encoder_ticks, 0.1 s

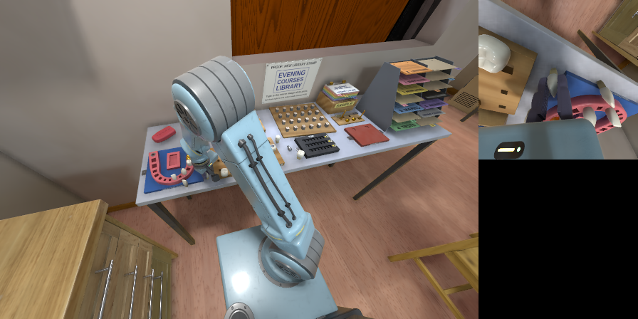R joints -42 29 -15 121 5 36 -33, 422 214 950, -1 0 -100, -65 76 0, 14. Torso joints 553. Base. Head -14 51. Camera 14 166 1534, 61 -16 -78, -25 -97 0
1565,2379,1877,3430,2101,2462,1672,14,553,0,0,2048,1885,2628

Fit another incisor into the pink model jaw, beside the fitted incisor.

1557,2367,1875,3422,2085,2484,1670,9,553,0,0,2048,1885,2628
